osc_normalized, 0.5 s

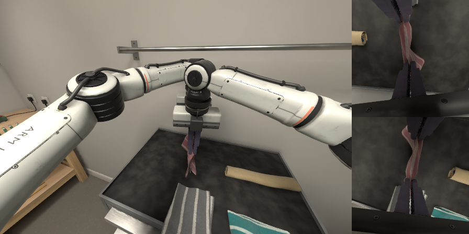R 477 48 1101, 9 2 -100, 16 -99 0, 4. L 586 67 1101, -2 -1 -100, -16 99 -1, 4. Base. Head 15 28. Camera 158 24 1400, 85 23 -47, 26 -97 0

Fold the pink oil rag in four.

[-0.047, -0.168, 0.043, -0.010, 0.002, 0.489, 0.94, -0.119, 0.036, 0.049, 0.001, 0.017, 0.491, 0.94, 0.000, 0.000, 0.000, 0.000, 0.000]
